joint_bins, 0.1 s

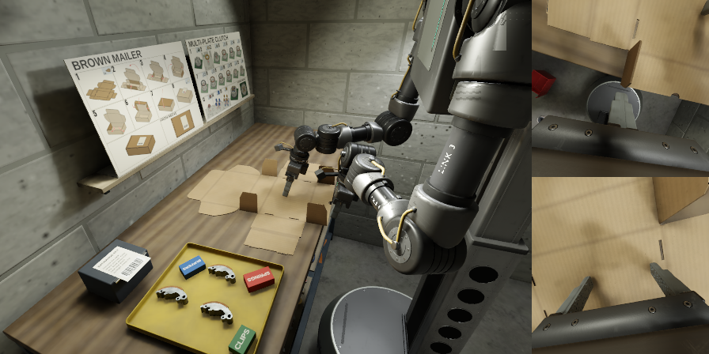R joints 6 2 -29 88 9 -79 18, 471 -122 21, 25 1 -97, 4 -100 0, 100. L joints 4 13 -61 110 -12 -95 76, 280 41 55, 20 1 -98, 4 -100 0, 0. Torso joints 928. Base. Camera 245 743 604, 30 -80 -52, -94 -33 -3

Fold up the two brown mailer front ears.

129 127 129 124 127 131 128 233 128 128 129 128 128 128 127 0 128 128 128 128
